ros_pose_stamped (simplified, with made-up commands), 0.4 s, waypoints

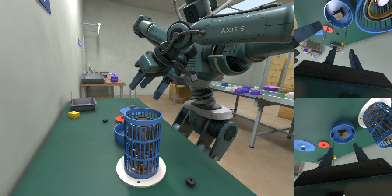R 312 114 199, 46 -21 -86, 41 91 0, 62. L 408 165 248, 33 -64 -69, 89 46 0, 40. Base. Camera 552 623 320, -35 -91 -24, -94 35 4
right_pose: {position: {x: 0.3118, y: 0.1141, z: 0.1995}, orientation: {x: 0.205, y: 0.944, z: -0.053, w: 0.254}}
right_gripper: {position: 0.0623}
left_pose: {position: {x: 0.4080, y: 0.1649, z: 0.2478}, orientation: {x: 0.477, y: 0.787, z: -0.205, w: 0.334}}
left_gripper: {position: 0.0396}
base: {forward: 0.0000, left: 0.0000, turn_left: 0.000}

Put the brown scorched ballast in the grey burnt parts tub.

right_pose: {position: {x: 0.3115, y: 0.1140, z: 0.1999}, orientation: {x: 0.205, y: 0.944, z: -0.053, w: 0.254}}
left_pose: {position: {x: 0.4159, y: 0.1534, z: 0.2328}, orientation: {x: 0.476, y: 0.788, z: -0.206, w: 0.332}}
left_gripper: {position: 0.0246}
base: {forward: 0.0006, left: 0.0005, turn_left: 0.000}
